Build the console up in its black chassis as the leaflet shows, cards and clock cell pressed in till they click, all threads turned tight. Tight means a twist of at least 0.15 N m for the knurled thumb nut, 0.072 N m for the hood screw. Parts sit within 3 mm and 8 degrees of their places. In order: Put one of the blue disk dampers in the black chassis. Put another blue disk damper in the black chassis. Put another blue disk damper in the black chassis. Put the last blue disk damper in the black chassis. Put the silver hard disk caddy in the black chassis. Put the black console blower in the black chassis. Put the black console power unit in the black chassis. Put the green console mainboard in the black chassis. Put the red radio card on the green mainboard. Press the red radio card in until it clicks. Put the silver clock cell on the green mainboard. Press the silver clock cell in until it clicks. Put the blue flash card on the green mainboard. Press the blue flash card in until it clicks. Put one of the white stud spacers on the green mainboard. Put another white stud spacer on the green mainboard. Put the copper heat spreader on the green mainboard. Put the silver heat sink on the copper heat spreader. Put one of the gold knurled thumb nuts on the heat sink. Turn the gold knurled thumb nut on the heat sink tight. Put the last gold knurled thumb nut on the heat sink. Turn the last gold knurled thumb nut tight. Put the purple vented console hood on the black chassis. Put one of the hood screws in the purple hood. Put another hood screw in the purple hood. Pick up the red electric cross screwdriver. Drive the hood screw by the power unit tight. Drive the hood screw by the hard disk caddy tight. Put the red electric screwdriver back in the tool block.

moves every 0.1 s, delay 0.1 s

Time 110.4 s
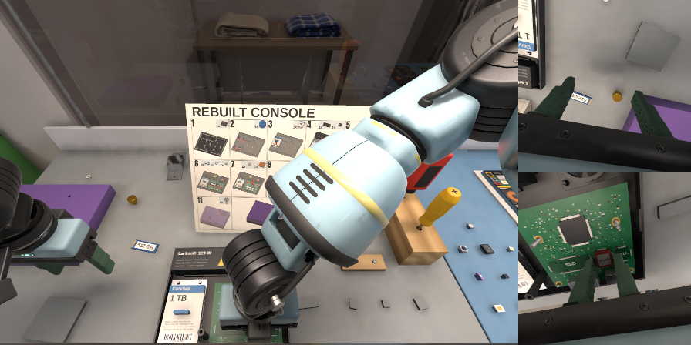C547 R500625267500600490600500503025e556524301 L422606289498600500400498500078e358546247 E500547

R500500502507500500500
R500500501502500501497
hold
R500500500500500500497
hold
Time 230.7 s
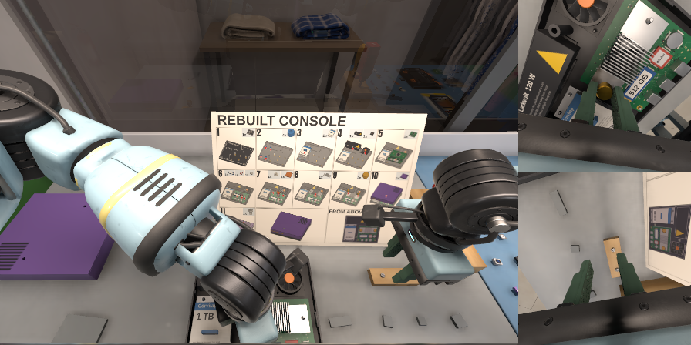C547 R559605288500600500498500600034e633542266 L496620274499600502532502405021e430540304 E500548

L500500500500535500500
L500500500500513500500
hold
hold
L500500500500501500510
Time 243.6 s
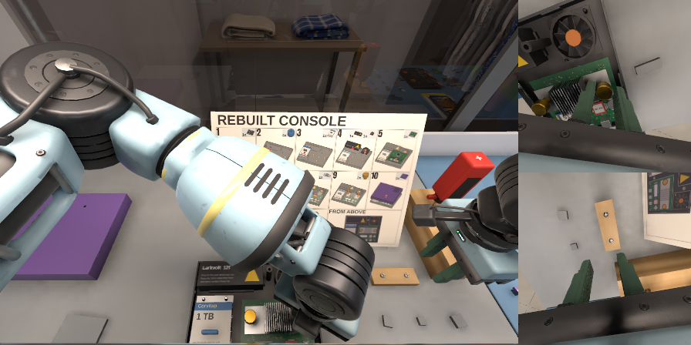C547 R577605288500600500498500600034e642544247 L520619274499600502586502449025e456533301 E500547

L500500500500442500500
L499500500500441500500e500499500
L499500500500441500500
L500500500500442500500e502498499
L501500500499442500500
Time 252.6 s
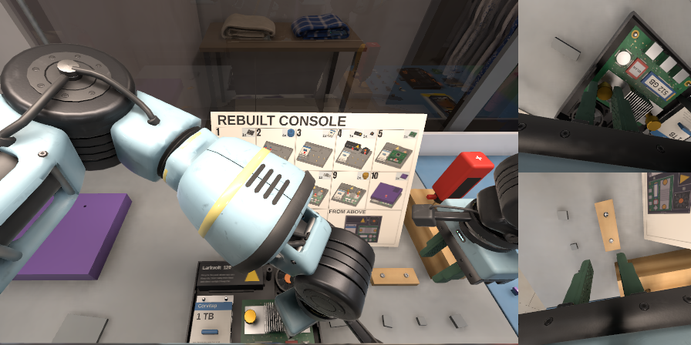C547 R577606288500600500498500600034e642544247 L520619274499600502405499468020e456533301 E500547

L500500500500558500500
L500500500500559500500e500499500
L500500500500559500500
L501500500500559500500e500499500
L501500500500559500500
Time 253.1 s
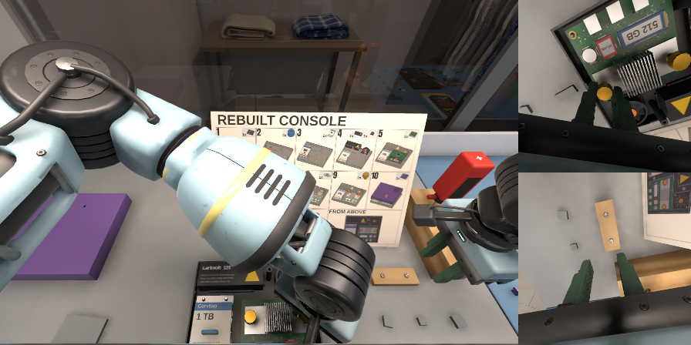C547 R577605288500600500498500600034e642543247 L520619274499600502421498561020e456533301 E500548

L501500500500558500500e500499500
L501500500500558500500
L501500500500559500500e500499500
L501501500500559500500
L501501500500558500500e502499499
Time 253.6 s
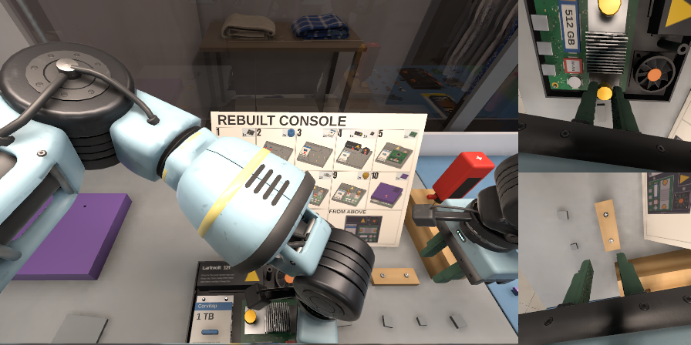C547 R577605288500600500498500600034e642543247 L520619274499600502529498596020e456533301 E500547

L501501499500558500500
L501501499500559500500
L501501499500559500500e500500500
L500501499500558500500
L500501499500558500500
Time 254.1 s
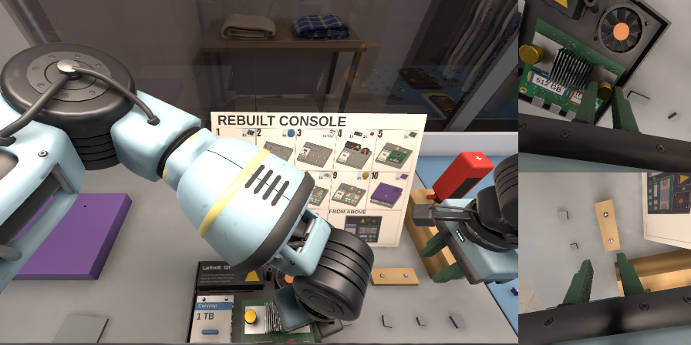C547 R577606288500600500498500600034e642544247 L520620274499600502598501519020e456533301 E500548

L500501499500559500500e501500500
L500501499500559500500
L500501499500558500500
L500501499500558500500e500499500
L500501499500559500500
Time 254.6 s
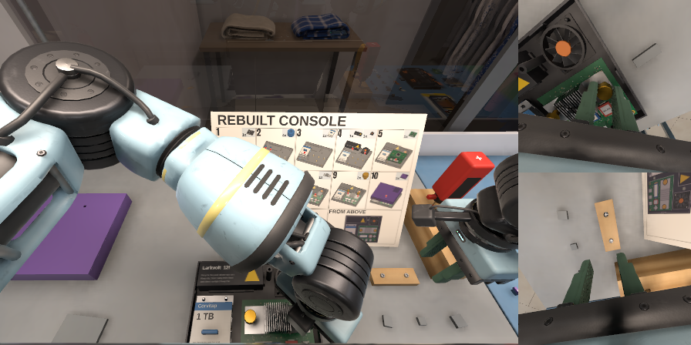C547 R577606288500600500498500600034e642544247 L520620274499600502562502422020e456533301 E500548

L500501499500559500500
L500501500500554500500e500500500
L500501500500534500500
L500501500500513500500
hold
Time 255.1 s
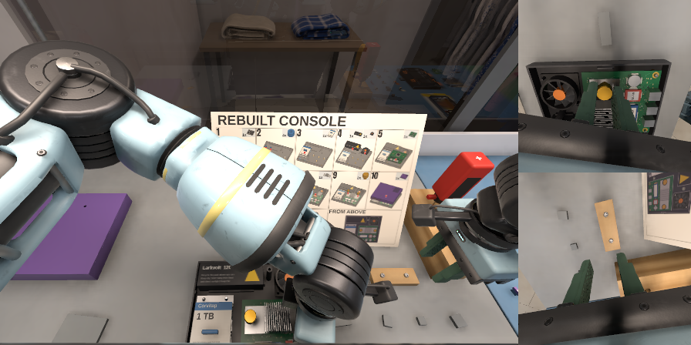C547 R577606288500600500498500600034e642544247 L520620274499600502475501403020e456533301 E500548

hold
L500501500500499500510
L500501500500499500505
hold
hold
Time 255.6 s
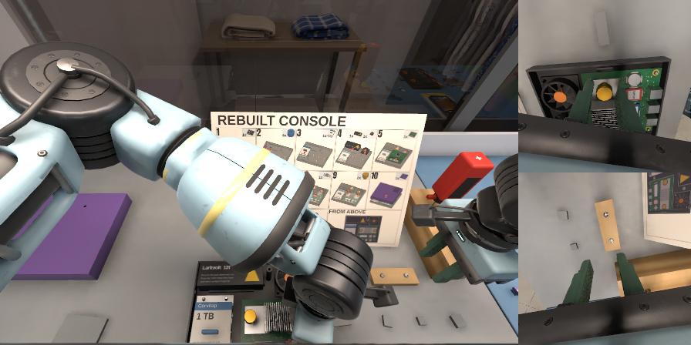C547 R577606288500600500498500600034e642544247 L520620274499600502470501404026e456533301 E500547

L500500500500496500500
L500500500500476500500
L500500500500454500500
L500500500500443500500e502498499
L500500500500441500500
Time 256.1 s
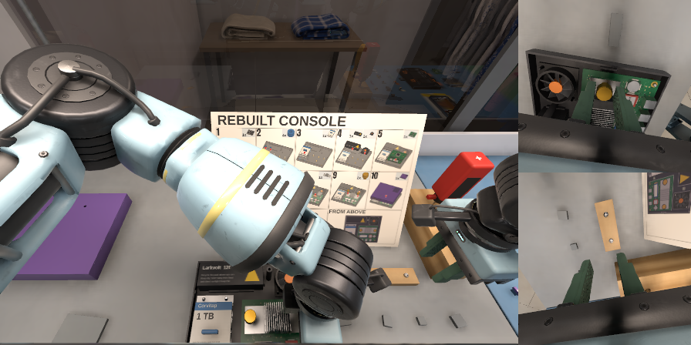C547 R577606288500600500498500600034e642544247 L520620274499600502505502400025e456534302 E500547

L500499500500441500500
L500500500500442500500e500499500
L500500500500442501500
L500500500500441501500
L500500500500441500500e500500500
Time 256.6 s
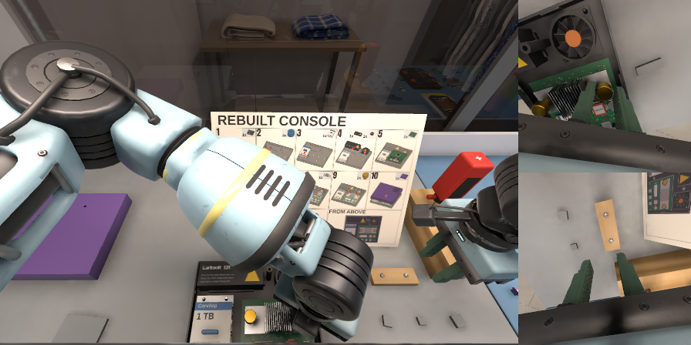C547 R577606288500600500498500600034e642544247 L520620274499600502591502459025e456533301 E500548

L500500500500442500500
L500500500500442500500
L500500500500441500500e500499500
L500500500500441500500
L500500500500442500500
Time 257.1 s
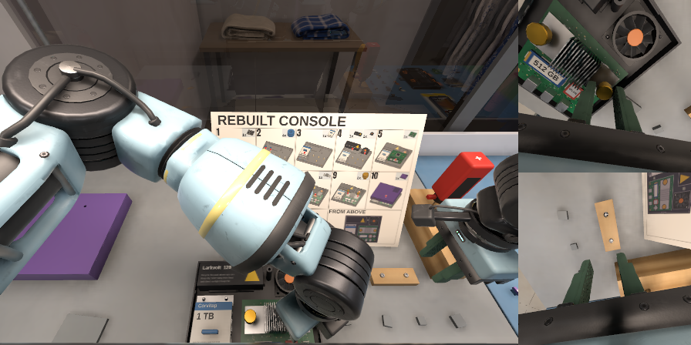C547 R577606288500600500498500600034e642544247 L520620274499600502578500562025e456533301 E500547

L500500500500442500500e500500500
L500500500500442500500
L500500500500442500500
L500500500500441500500e500499500
L500500500500441500500
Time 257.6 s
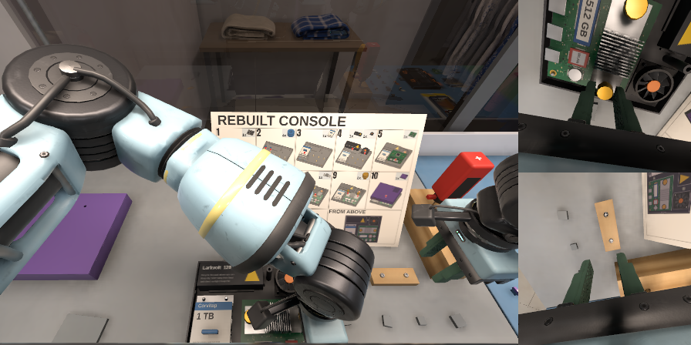C547 R577606288500600500498500600034e642544247 L520620274499600502481498598025e456534302 E500547

L500500500500442500500
L500500500500441500500e500500500
L500500500500442500500
L500500500500442500500e500499500
L500500500500441499500
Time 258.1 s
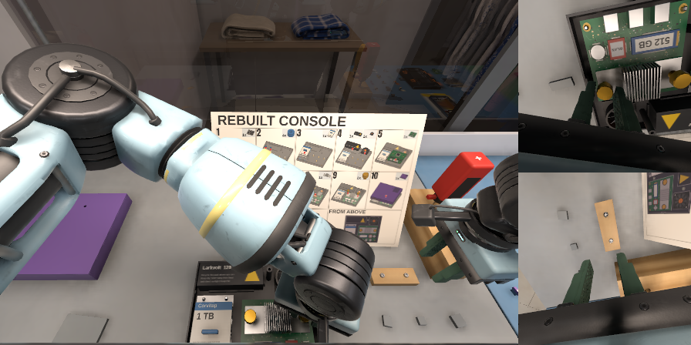C547 R577606288500600500498500600034e642544247 L520620274498600502404498529025e456534301 E500547

L500500500500441500500
L500500500500446500484e500499500
L500500500500466500500
L500500500500488500500
hold
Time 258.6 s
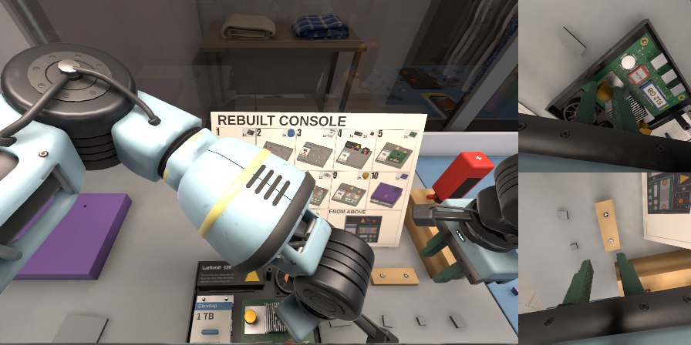C547 R577606288500600500498500600034e642544247 L520620274499600502421500439021e456534301 E500548

L500500500500504500500
L500500500500524500500
L500500500500546500500e500499500
L500500500500557500500
L500500500500558500500e500499500
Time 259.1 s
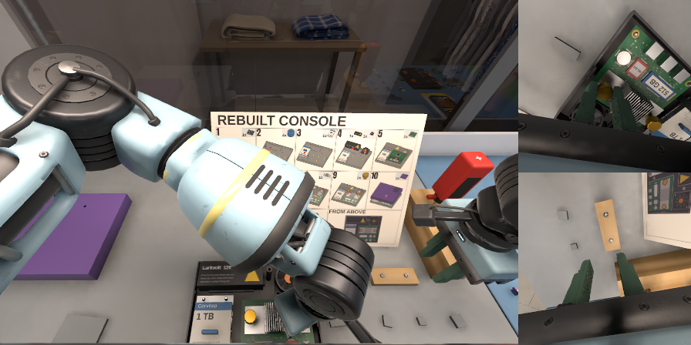C547 R577606288500600500498500600034e642544247 L520620274499600502409500458020e456534301 E500547

L500500500500558500500
L500500500500559500500e500499500
L500500500500559500500
L500500500500559500500e499498500
L500500500500558500500
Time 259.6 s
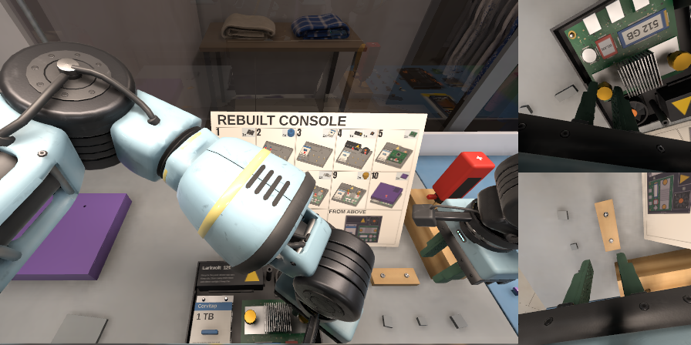C547 R577605288500600500498500600034e642543247 L520620274499600502428498570020e456533301 E500548

L500500500500558500500e502499499
L500500500500558500500
L500500500500559500500
L500500500500559500500e502499499
L500501500500559500500
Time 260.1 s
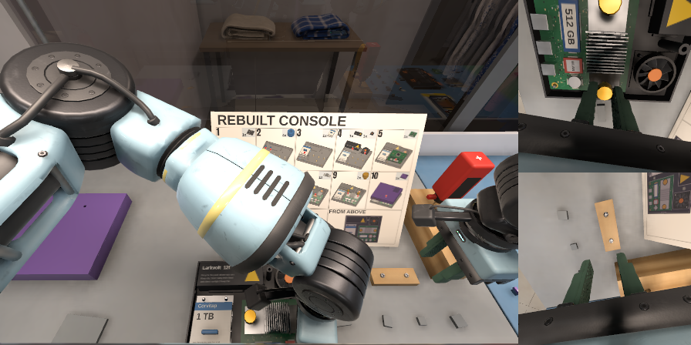C547 R577606288500600500498500600034e642544247 L520620274499600502528498596020e456534301 E500548

L500501500500559500500
L500501500500558500500e500500500
L500501500500558500500
L500501500500558500500e500499500
L500501500500559500500
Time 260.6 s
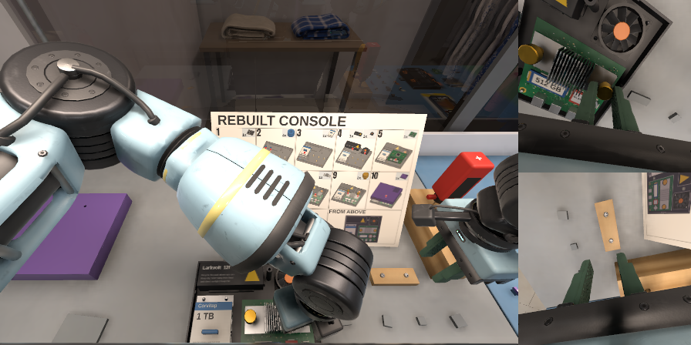C547 R577606288500600500498500600034e642544247 L520620274499600502598501519020e456533301 E500547

L500501500500559500500e500499500
L500501500500558500500
L500501500500558500500
L500501500500559500500e501499500
L500501500500559500500
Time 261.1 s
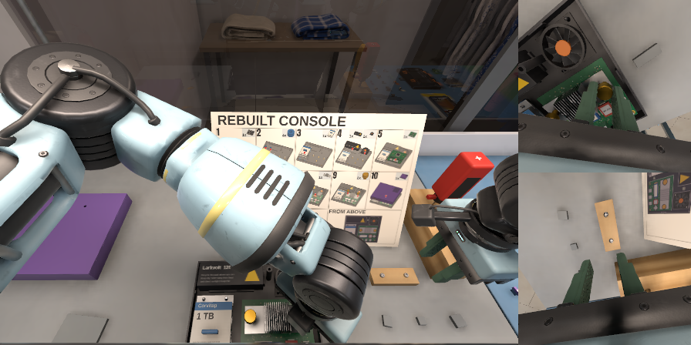C547 R577606288500600500498500600034e642544247 L520620274499600502570502429020e456534301 E500547

L500501500500558500500
L500501500500554500500e502500499
L500501500500534500500
L500501500500513500500
hold
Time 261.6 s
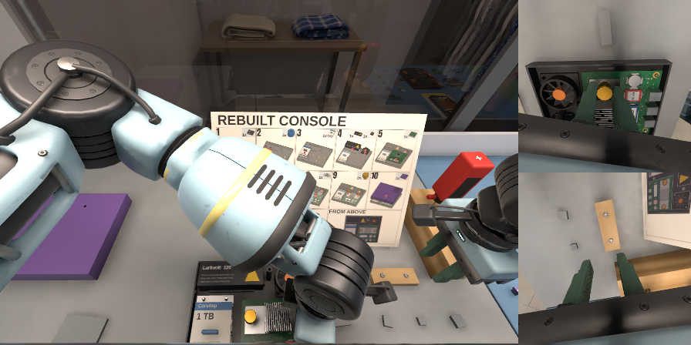C547 R577606288500600500498500600034e642544247 L520620274499600502473501404020e456533301 E500547

hold
L500501500500500500510
L500501500500500500505
hold
hold
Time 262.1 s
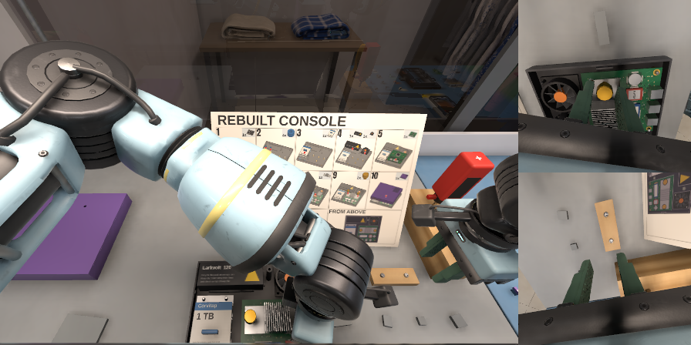C547 R577606288500600500498500600034e642544247 L520620274498600502470501405030e456533301 E500547

L500500500500495500500
L500500500500475500500
L500499500500454500500
L500499500500444500500e500498500
L500500500500442500500
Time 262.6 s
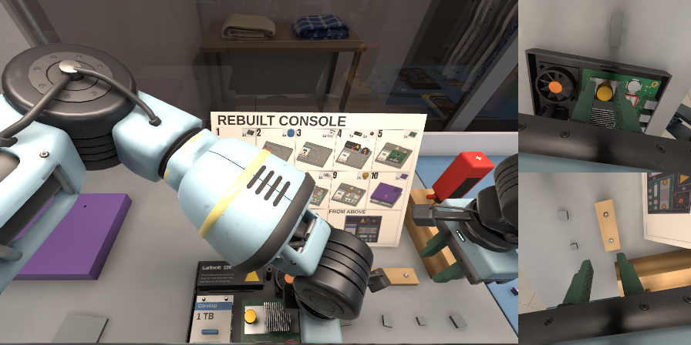C547 R577606288500600500498500600034e642544247 L520620274499600502505502400025e456534301 E500547

L500500500500441500500
L500500500500441500500e501499499
L500500500500441500500
L501500500500442500500
L500501499500442500500
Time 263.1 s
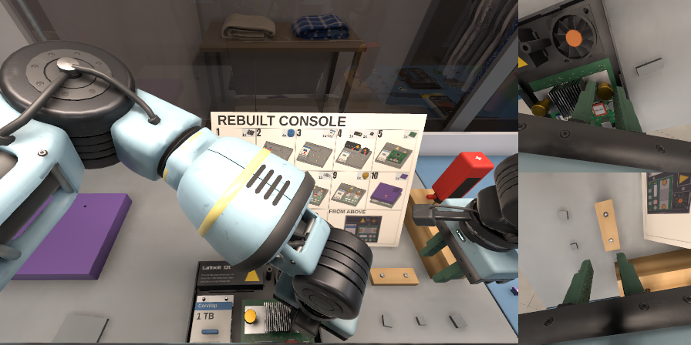C547 R577606288500600500498500600034e642543247 L520620274499600502586502449025e456533301 E500548

L500500500500442500500e500498500
L500500500500442500500
L500500500500441501500
L500500500500441500500e500500500
L500500500500442500500
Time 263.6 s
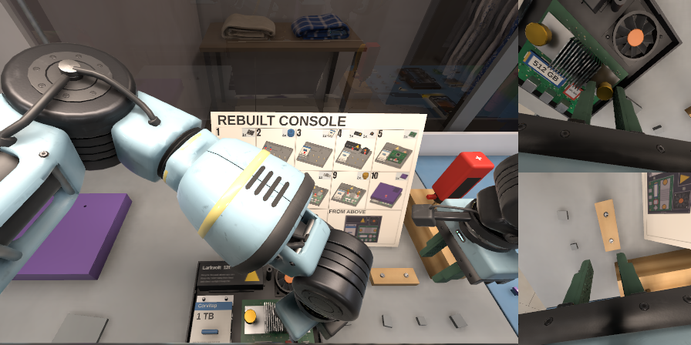C547 R577606288500600500498500600034e642544247 L520620274499600502578500562025e456534301 E500548

L500500500500442500500
L500500500500441500500e500500500
L500500500500441500500
L500500500500442500500e500499500
L500500500500441500500
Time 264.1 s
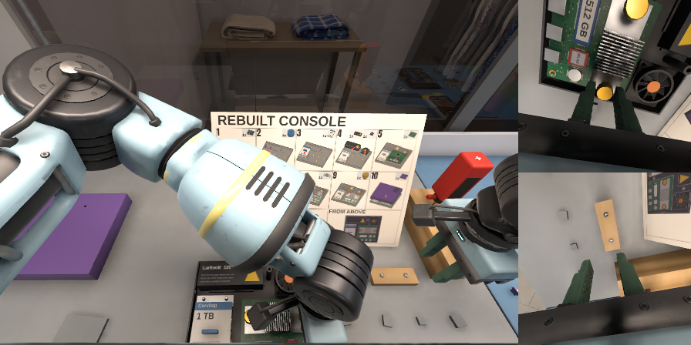C547 R577606288500600500498500600034e642544247 L520620274499600502481497598025e456534301 E500547

L500500500500442500500e500499500
L500500500500442500500
L500500500500441500500
L500500500500441499500e499500500
L500500500500442499500
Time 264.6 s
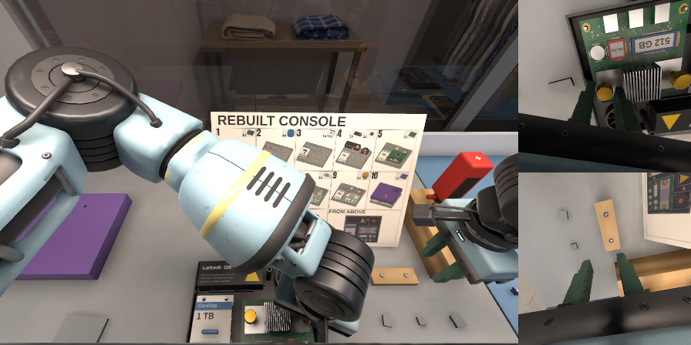C547 R577606288500600500498500600034e642544247 L520620274498600502404498528025e456534302 E500547

L500500500500442500500e500499500
L500500500499445500484
L500500500500466500500
L500500500500488500500
L500500500500498500500
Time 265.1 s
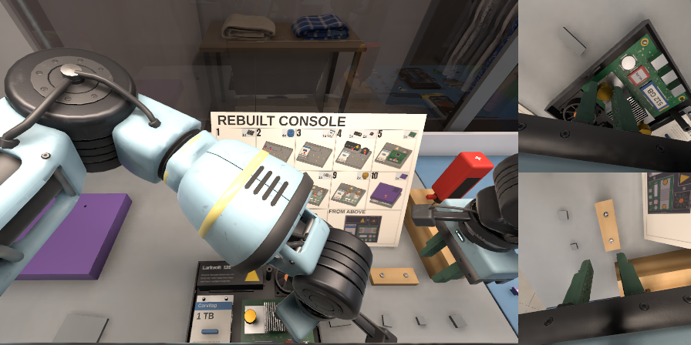C547 R577606288500600500498500600034e642544247 L520620274499600502419500441021e456535302 E500548

L500500500500504500500
L500500500500524500500
L500500500500546500500e500498500
L500500500500556500500
L500500500500558500500e500498500
